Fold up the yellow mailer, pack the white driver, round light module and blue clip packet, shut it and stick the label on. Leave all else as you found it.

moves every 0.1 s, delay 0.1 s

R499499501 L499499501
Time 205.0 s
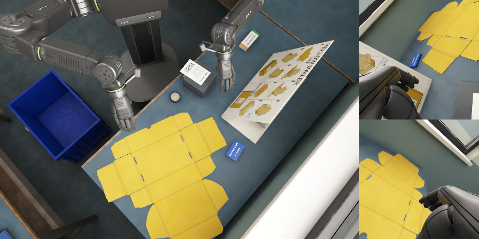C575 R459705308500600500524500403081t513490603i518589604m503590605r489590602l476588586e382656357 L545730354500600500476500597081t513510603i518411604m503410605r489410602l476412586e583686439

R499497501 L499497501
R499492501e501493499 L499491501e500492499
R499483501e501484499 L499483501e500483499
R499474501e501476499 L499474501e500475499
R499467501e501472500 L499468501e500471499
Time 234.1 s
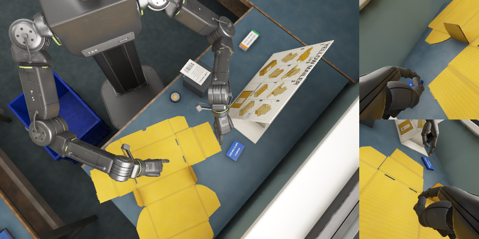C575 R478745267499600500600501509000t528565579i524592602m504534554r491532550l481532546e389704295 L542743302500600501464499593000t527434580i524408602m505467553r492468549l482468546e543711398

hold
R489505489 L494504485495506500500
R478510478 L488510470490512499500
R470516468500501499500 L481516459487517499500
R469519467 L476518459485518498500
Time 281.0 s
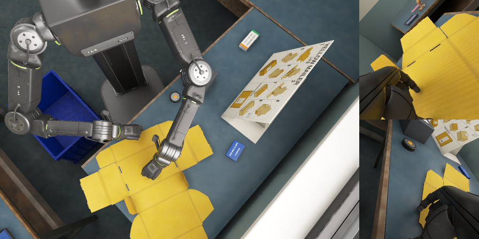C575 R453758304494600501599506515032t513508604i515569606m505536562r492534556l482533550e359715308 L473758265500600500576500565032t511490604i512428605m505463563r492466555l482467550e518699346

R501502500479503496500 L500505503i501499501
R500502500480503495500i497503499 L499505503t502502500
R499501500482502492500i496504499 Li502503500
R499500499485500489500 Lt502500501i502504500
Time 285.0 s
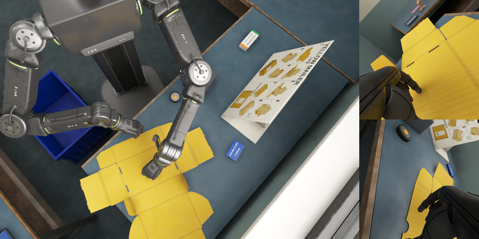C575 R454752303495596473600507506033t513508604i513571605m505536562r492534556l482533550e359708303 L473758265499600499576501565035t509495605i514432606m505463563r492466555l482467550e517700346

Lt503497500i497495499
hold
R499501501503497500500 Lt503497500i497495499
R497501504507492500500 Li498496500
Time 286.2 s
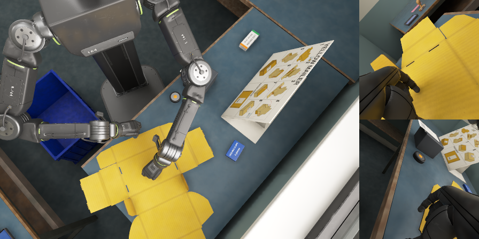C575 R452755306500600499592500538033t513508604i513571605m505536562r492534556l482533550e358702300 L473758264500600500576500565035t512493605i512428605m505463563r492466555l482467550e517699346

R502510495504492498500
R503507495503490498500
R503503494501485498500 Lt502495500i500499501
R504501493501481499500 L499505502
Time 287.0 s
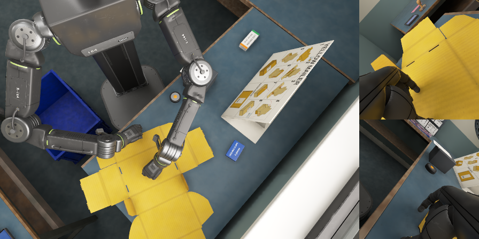C575 R454758303504600505576494565033t518508604i513571605m505536562r492534556l482533550e365704299 L473758265500600499576500565033t513491605i511428606m505463563r492466555l482467550e518700346

R499501501484497486500t491499500 L498505504
R499501501484497487500t489499500 L498505504t503498500i502502500
R500502501483498491500t487499500
R501501500482500495500t485498499 Lt504499500i503503500
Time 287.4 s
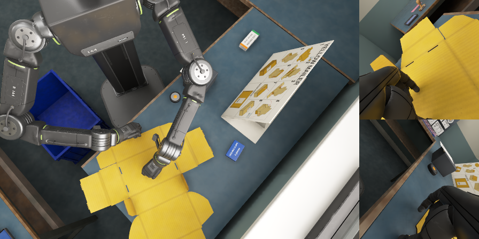C575 R453758303518598488573495568032t520509604i513571605m505536562r492534556l482533550e358704301 L473758265500600499576500566032t511490604i511427605m505463563r492466555l482467550e518700346

R502501500483501500500t484498499
R503499500486503504500t484497499 L500505502t504500500i502503500
R504498499488506507500t485497499
R504498499490512507500t495498499 Lt502501501i501503501
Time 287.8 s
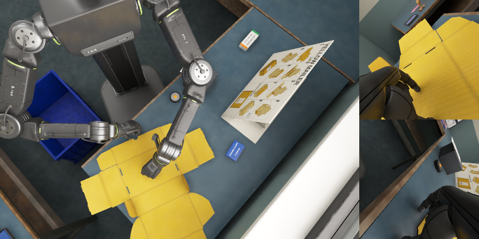C575 R454758302520593470574506567032t511509604i513571605m505536562r492534556l482533550e357705302 L473758265500600499576500565031t513490604i513428605m505463563r492466555l482467550e518700347

R504499498492517505500t506500500 Lt502501501
R503499498495520503500t509500501 Lt501502501
R503500498497522501500 Li500504500
R502500500499522499500i500500501 Lt501503500
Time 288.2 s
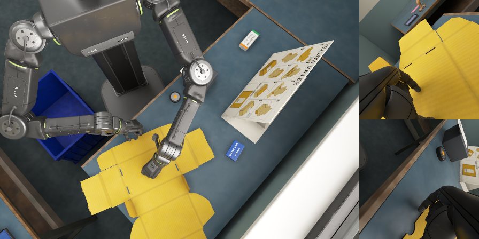C575 R454757301507591459583517553033t509507604i512570605m505536562r492534556l482533550e360707302 L473758265500600499576500565031t513489605i513429606m505463563r492466555l482467550e518700347

R501500502500522499500 Lt501504500
R500500502500522499500i500501501e503511507 L501506502
R500500502501522498500i499501500
R501499503503523497500 L502506501t502504500
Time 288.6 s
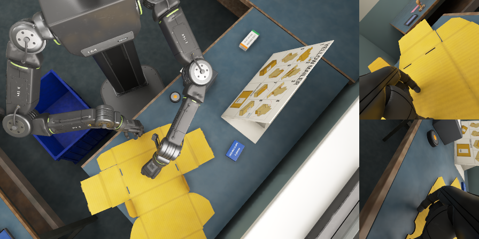C575 R454757302498591458594517531033t512507605i514570606m505536562r492534556l482533550e361711305 L472758266500600499576500565031t513490605i512429605m505463563r492466555l482467550e518700346

R501496502505521495500 L502506500t502505500
R501492500507517494500i497501500
R501488497508512494500i497501499 L503505499
R502485493509507496500 Lt500504500
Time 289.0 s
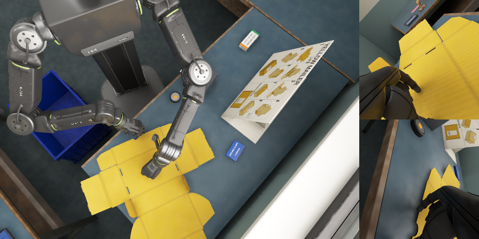C575 R454756303492593464599511509033t512507605i515570606m505536562r492534556l482533550e361715308 L472758265500600500576500565033t514492605i513430605m505463563r492466555l482467550e518700346

R503486493507503499500 L503505499i500502500
R502491496505501500500i501500500
Lt498502500
R501499500 Lt497502500i498500500
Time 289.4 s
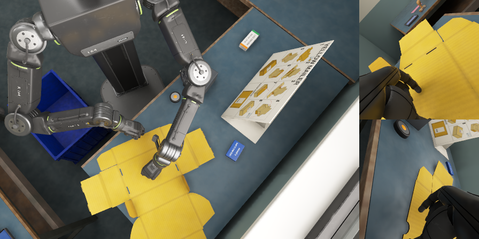C575 R455752301493596473600508504034t512507605i512571605m505536562r492534556l482533550e361713306 L472758264500600500576501565034t515493605i514431605m505463563r492466555l482467550e517700346

Lt496501500
hold
Lt495501500i498499500
Lt495500500
R499500502502497500500
R497501504507491500500 Lt495500499i499499500
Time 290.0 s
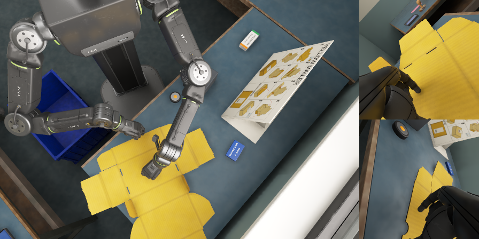C575 R455752301494596474600508504034t512507605i513571605m505536562r492534556l482533550e361713306 L473758265500600500576500565034t514493605i513431605m505463563r492466555l482467550e517700346

R495501506511486500500 Lt495500499i499499500
R494502507513483499500 Lt495500499i499498500
R494503506514482499500 Lt497499500
R495506505515482499500 L502505501
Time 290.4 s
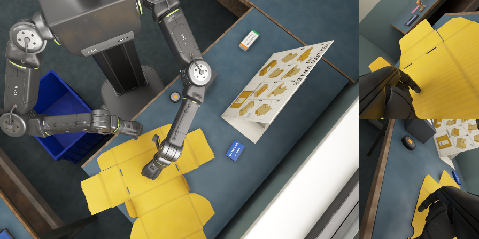C575 R453752303497599484598506520034t512507605i513571605m505536562r492534556l482533550e359710305 L473758265500600500576501565034t511493604i513430605m505463563r492466555l482467550e517700346

R497508502515482499500 Lt499499500
R499509498515483499500 Lt499499500
R502508496512488500500 Lt500499500
R503508496506497502500
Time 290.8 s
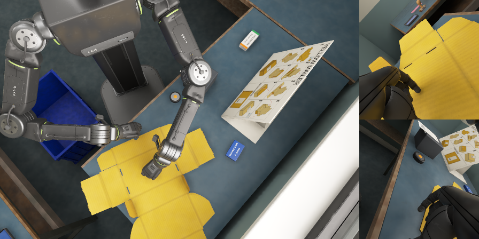C575 R452755304500600501591500540034t512507605i513571605m505536562r492534556l482533550e359708303 L473758265500600500576501565034t510493604i513430605m505463563r492466555l482467550e517700346

R503507498501506504500 Li499498500
R502507498498511506500 Lt501498500
R502506498498513506500 Lt501498501
R503504496498515505500
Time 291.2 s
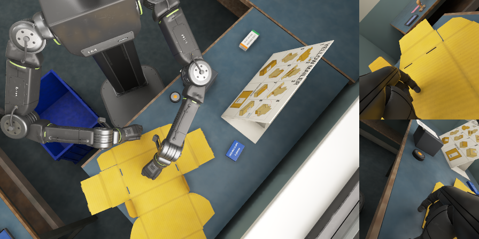C575 R453758303496600504593503536034t512507605i513571605m505536562r492534556l482533550e361708303 L473758265500600500576500565034t511493604i513430605m505463563r492466555l482467550e517700346

R504502494499517503500 L501505501t502498501
R505500493499519501500 L500505502
R504500495495517500500 L500505503t502498500
R503500498489511498500 L500505504i499498501
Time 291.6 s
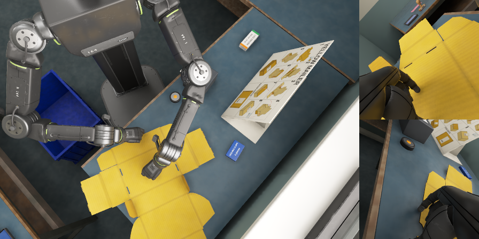C575 R454758302493600504598507516033t512507605i514570605m505536562r492534556l482533550e362709303 L473758265500600500576500565034t511492605i512429605m505463563r492466555l482467550e517699346

R502501499483506498500i498501500 L500505504t503498500
R501501500480504498500i498502500 L499505504
R501501500479503497500i496503500 Lt503500500i502501500
R500501500479503495500i496505500 Li502502500
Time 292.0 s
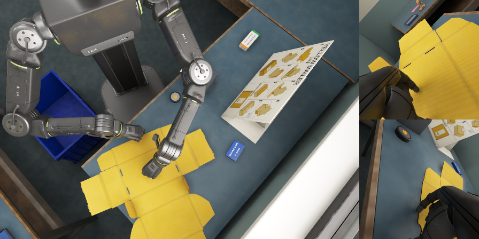C575 R455758302495599487600506507032t512507605i516567605m505536562r492534556l482533550e360711305 L473758265500600499576500565033t511490604i510426606m505463563r492466555l482467550e518700346

R500501499482502493500i495505500 L499505503i503503500
R499500499485501490500i496506500 Lt503501500i502504500
R498498498489499487500i495506500
R498497498494497486500i496506499 Li502504500
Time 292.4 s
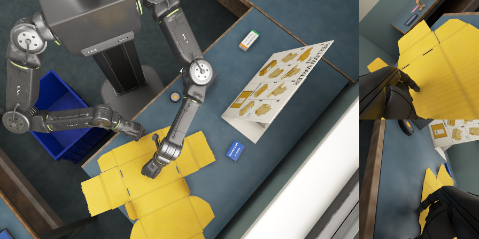C575 R455758301503595468600499505033t512507605i513569606m505536562r492534556l482533550e357714309 L473758266500600499576500565034t513491604i512427605m505463563r492466555l482467550e518700347

R498498497497493486500i496506499 Li502504500
R499499495499488488500
R499500494499483491500e488476488 L500505502t502501501i502505501
R499500495499480494500i502498500e495470479
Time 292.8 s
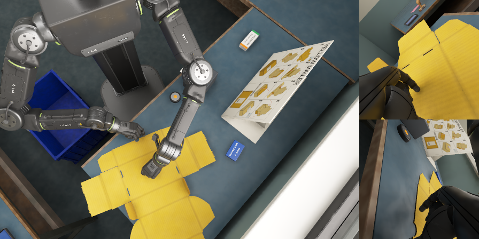C575 R455757300520592465598484515035t512508605i510574605m505536562r492534556l482533550e351712312 L473758265500600499576500566034t513492604i512428605m505463563r492466555l482467550e518700347

R499500496499479497500t501501500i502496500e501468476
R499500498499480500500e505469476 Li502505500
R498500499499482502500
R498500501499483503500
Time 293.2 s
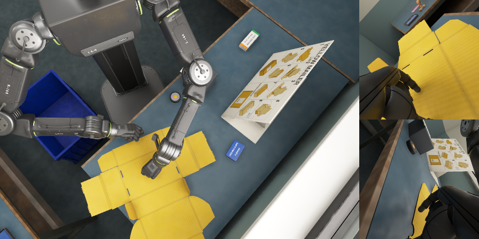C575 R455757299531590470591482537033t512509604i512571605m505536562r492534556l482533550e350703305 L472758265500600499575500566034t513492605i513429606m505463563r492466555l482467550e518700347

R498500502499483503500
R499499503499483503500t501499500 Lt501500500
R500499503498484505500t500499500 L501506502i501505500
R501499503496487509500
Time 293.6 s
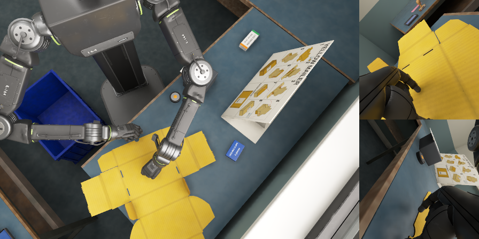C575 R454757300533591475582485555033t513508605i512571605m505536562r492534556l482533550e353694298 L472758265500600500576500566034t513492605i513429605m505463563r492466555l482467550e518700346

R502499503494490513500
R502499503492492515500 Li500504500
R502500502492497514500 Lt500499500
R502500501493504510500
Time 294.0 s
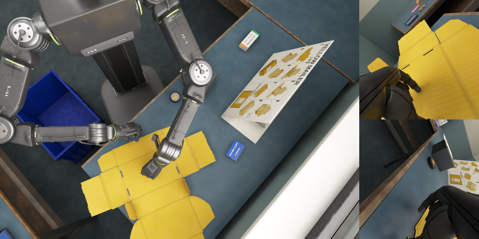C575 R454757301523593472576501565033t513508605i512571605m505536562r492534556l482533550e358691295 L472758265500600500576500565034t513493605i513430605m505463563r492466555l482467550e518700346

R503500499494510507500 Li500504500
R503500499495513505500
R503500498496514503500 Lt500499499i500504500
R502499498498515500500 L502505502
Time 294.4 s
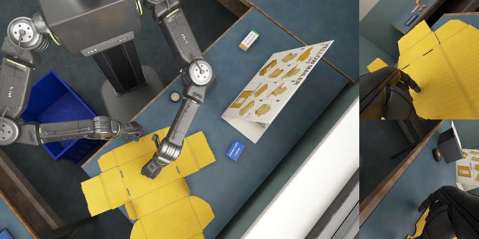C575 R455757300512593464582512556033t513508605i512571605m505536562r492534556l482533550e361692294 L472758265500600500576500565034t513493605i513430605m505463563r492466555l482467550e518700346

R502499498500515498500 Li500504500
R501499498501515497500 Lt500498500
R501499500501516497500
R501499502502518498500
